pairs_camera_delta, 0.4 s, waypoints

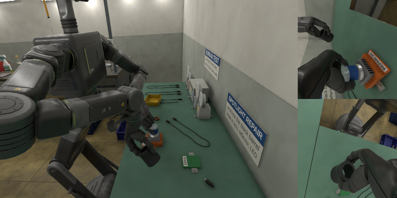R -9 193 621, 63 76 14, -61 38 69, 52, tips 15 12 125, 24 79 125, 6 79 126, -10 43 56, -22 42 51. L 19 149 863, 66 72 24, 14 -42 90, 29, tips 14 -16 124, 14 -75 126, 7 -45 62, -10 -42 56, -22 -41 51. Base. Camera 587, -6 -90 -42

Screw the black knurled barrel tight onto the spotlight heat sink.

R: position x=+0 y=+0 z=+0 grip=-15 thumb thumb_x=+1 thumb_y=+20 thumb_z=-2 index index_x=-1 index_y=-11 index_z=-1 middle middle_x=+0 middle_y=-8 middle_z=-2 ring ring_x=+0 ring_y=+0 ring_z=+0 little little_x=+0 little_y=+0 little_z=+0 | L: position x=+0 y=+0 z=+0 grip=+9 thumb thumb_x=+0 thumb_y=+5 thumb_z=+0 index index_x=+1 index_y=-8 index_z=+0 middle middle_x=+0 middle_y=+1 middle_z=+8 ring ring_x=+0 ring_y=+2 ring_z=+6 little little_x=+1 little_y=+2 little_z=+5
